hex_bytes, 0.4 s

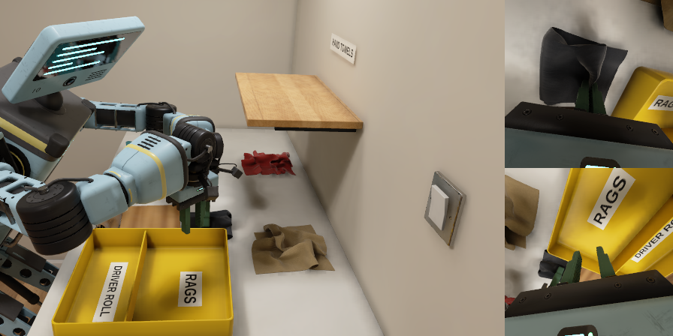R -107 543 908, -1 100 10, -69 6 -72, 29. L -92 633 1079, 2 99 -17, 11 -17 -98, 3. Base. Camera 661, 2 40 92, 100 -5 0

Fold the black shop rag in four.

800800800800800800BCD7F982F82B7287FB811D54800800800
